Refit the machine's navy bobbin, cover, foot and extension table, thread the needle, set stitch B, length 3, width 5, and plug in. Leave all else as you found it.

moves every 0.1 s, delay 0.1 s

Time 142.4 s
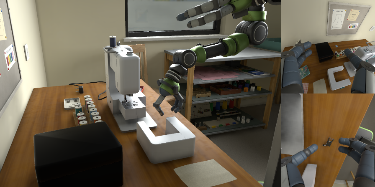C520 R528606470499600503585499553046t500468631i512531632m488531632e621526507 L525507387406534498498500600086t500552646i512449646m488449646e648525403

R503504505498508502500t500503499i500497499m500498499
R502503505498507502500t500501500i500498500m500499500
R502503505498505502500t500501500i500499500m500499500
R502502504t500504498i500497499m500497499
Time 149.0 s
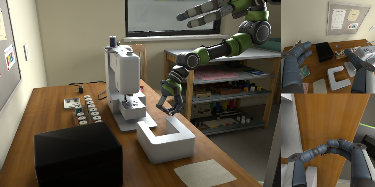C520 R529607472496600500588503548003t500489629i512506629m488512632e624526508 L525507387406534498498500600086t500552646i512449646m488449646e648525403

hold
hold
R501499500499496501500
R501498501499492501500
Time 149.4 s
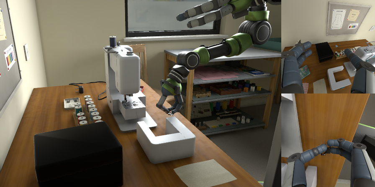C520 R529607472496600500588503548003t500489629i512506629m488511631e624526509 L525507387406534498498500600086t500552646i512449646m488449646e648525403

R501496501499485502500
R501494501499478503500
R501492501499471505500
R501491501499465506500
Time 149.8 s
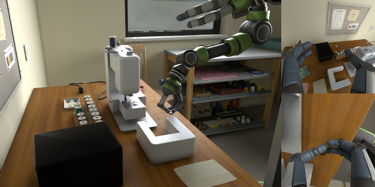C520 R529606472494600499579505562003t500489629i512506629m488511631e625526508 L525507387406534498498500600086t500552646i512449646m488449646e648525403

R501490501500460508500
R501489500501455510500
R501487500503449513500
R500486500505444514500
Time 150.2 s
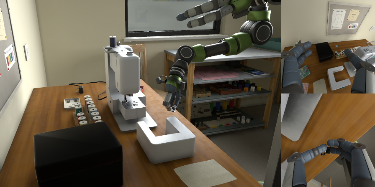C520 R529603472489599496551509585003t500489629i512506629m488511631e626526508 L525507387406534498498500600086t500552646i512449646m488449646e648525403

R500485500508440516500
R501485500510438516500
R501485501512438516500
R501486501515438516500
